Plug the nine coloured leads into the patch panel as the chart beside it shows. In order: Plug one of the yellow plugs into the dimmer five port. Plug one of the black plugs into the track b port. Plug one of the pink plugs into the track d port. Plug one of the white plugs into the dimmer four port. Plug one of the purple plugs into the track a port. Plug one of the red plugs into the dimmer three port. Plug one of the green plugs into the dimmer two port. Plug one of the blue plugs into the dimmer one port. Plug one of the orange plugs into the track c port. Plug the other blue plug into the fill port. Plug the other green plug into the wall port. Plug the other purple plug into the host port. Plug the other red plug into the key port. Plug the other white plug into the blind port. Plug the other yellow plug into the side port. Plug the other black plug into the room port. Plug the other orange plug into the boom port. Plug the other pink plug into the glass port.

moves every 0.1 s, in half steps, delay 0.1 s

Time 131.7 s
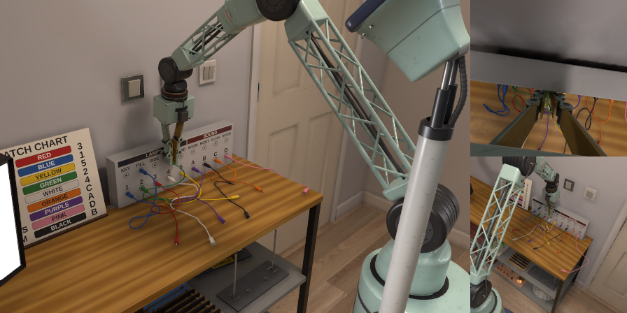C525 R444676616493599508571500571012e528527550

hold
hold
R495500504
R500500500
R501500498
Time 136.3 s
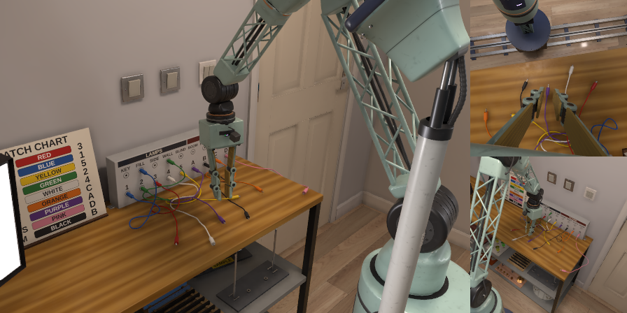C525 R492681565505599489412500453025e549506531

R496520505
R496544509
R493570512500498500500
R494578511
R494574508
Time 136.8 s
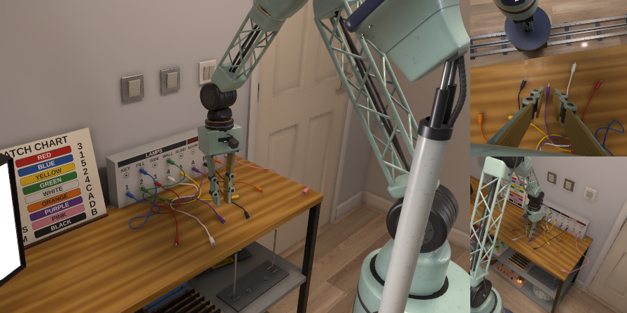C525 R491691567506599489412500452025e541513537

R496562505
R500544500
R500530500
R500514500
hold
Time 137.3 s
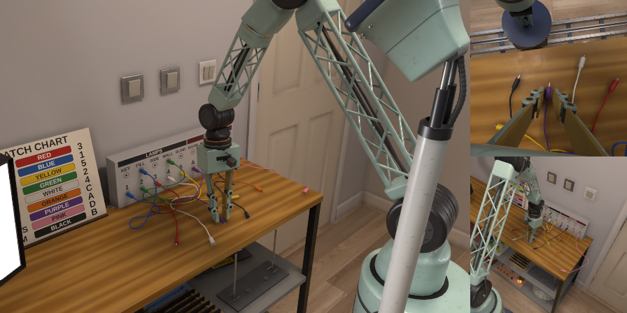C525 R491704568506599489412500452025e535519542

hold
R500500500500500500475
hold
hold
hold
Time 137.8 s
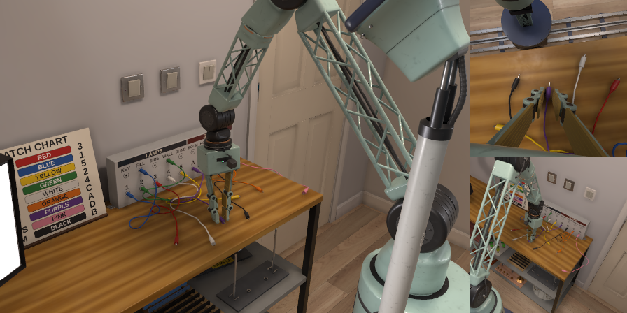C525 R491704568506599489412500452013e535519542

hold
hold
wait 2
R500476500
R499450504500508500500
R503424520500536500500
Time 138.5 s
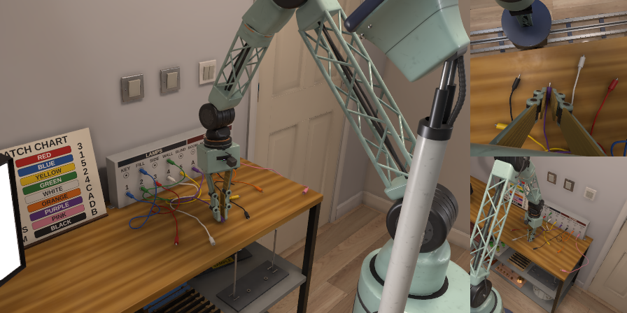C525 R491697569505599489410500456012e538516540

R504420541500566500500
R508432559498586499500
R509454570498594499500
R509472577498598499500
R511478578500598500500
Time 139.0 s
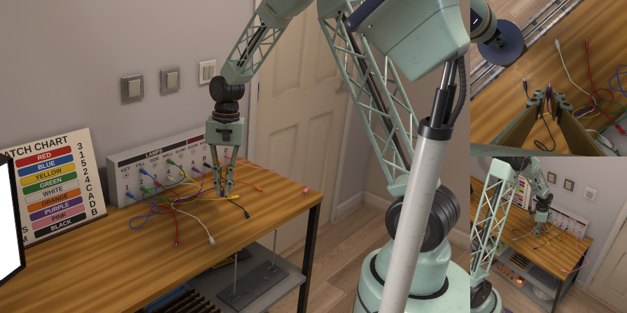C525 R493683586496599487407500536012e551510542

R508480579503596500500
R509480577503592500500
R509480574503588500500
R508482572503586500500
R506484568504584498500
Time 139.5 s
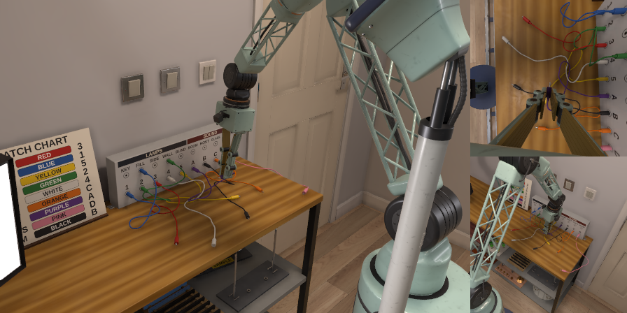C525 R495678603488599493456501590012e558509548

R502484564504580498500
R499486564503578500500
R496490562503576500500
R490490563503574500500
R483492562501574498500
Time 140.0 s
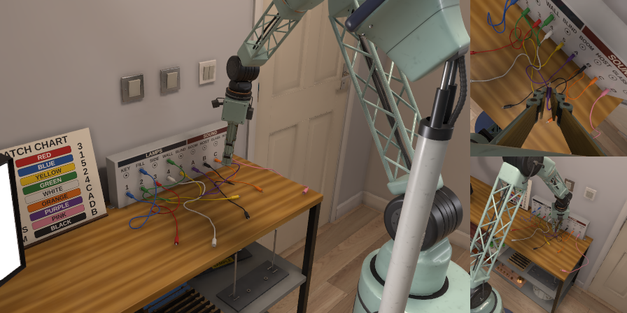C525 R494674622488599503532501595012e559510552

R476496567503574500500
R468500569503570500500
R456502567503550500500
R446508567503526500500
R452510554504510501500
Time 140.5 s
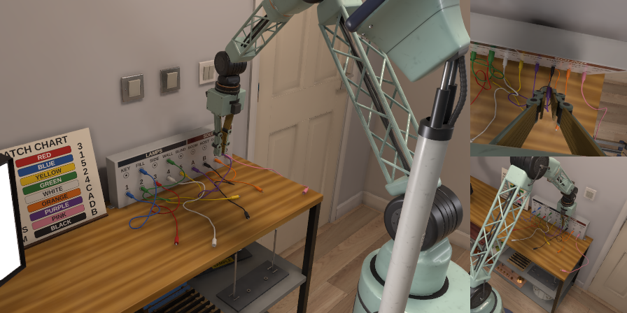C525 R485675638492599507570500572012e551519560

R463506535
R479502517
hold
R500500500
hold
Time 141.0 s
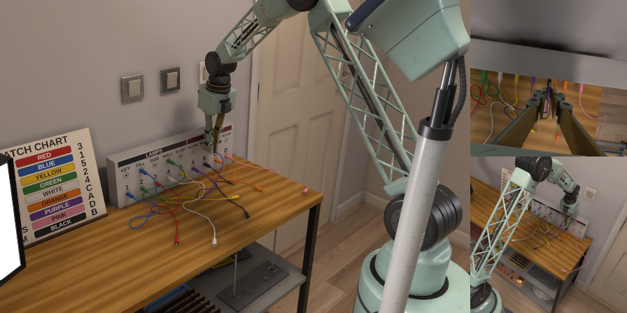C525 R480676643491599509571500571012e549522563

hold
hold
R498500503
R494500505
R492500507
R491500508
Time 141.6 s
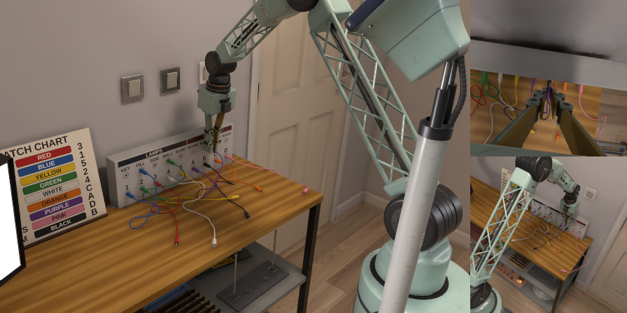C525 R479676644492599509570500571012e548523563

R491500508
R491502508
R492500507
R491498508
R491498508
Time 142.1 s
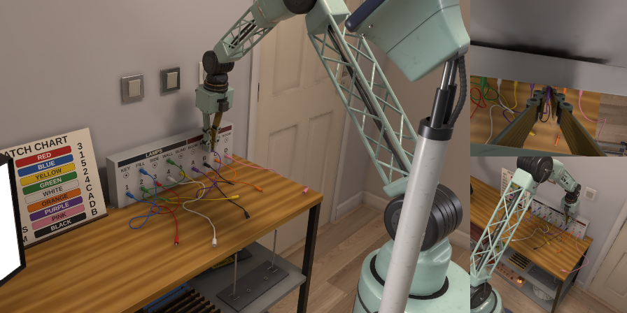C525 R477676646492599509571500571012e547524565

R490498510
R490498510
R487500510
R486500512
R486500512
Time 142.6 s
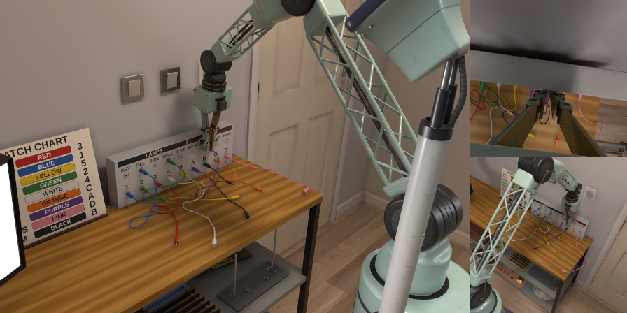C525 R476676647493599508571499571013e545526566

hold
R490498510502500504500
hold
hold
R495500504
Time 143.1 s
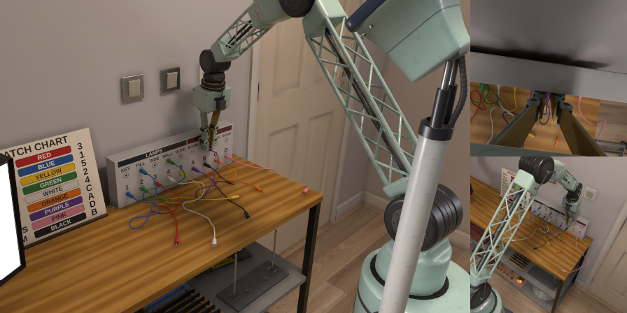C525 R475676648493599507571500571012e545527567

R500500500
R501500498
hold
hold
R500498500500500500513
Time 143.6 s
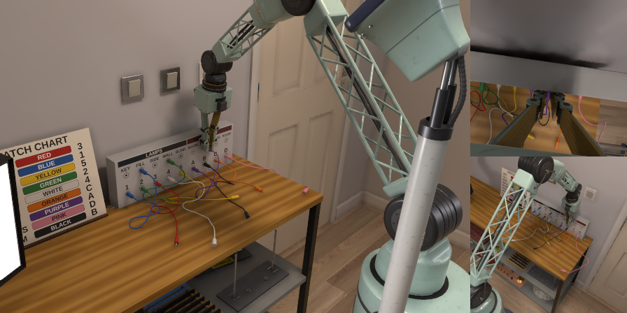C525 R475676648491599509571500571012e546526566

R500500500500500500500
hold
R500500500
hold
hold
R502488497
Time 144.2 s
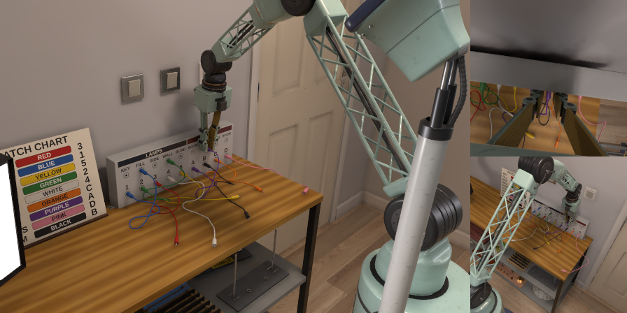C525 R475676647491599509571500571025e546526566

R506466492
R525450474500498500500
R553450447500496500500
R561466416500482500500
R544486393500458500500
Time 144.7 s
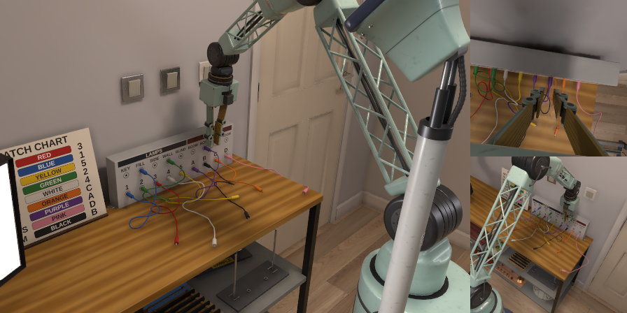C525 R485665634489599509564500577025e555514555

R514506380497436498500
R488514380498422496500
R471516383497414498500
R464518382495412496500
R461520383495410496500
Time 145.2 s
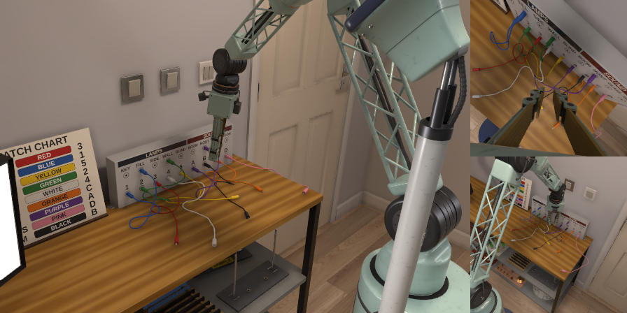C525 R481669603488599502496498600025e556507542

R457522379496408499500
R457520374496406499500
R457520374496406499500
R457522374496406499500
R457522374494404501500
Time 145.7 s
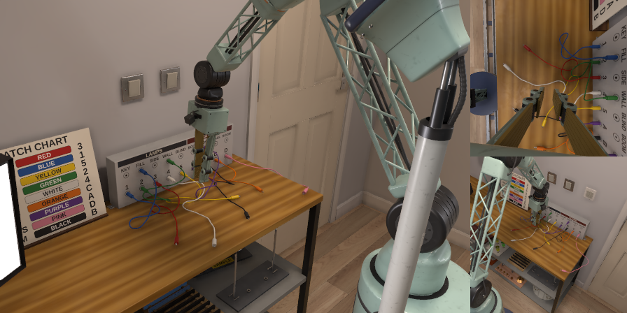C525 R470674571493599493422499563025e547507531

R457522374494406501500
R458520377496408499500
R460520381496416499500
R464518395494438501500
R471516413494460501500
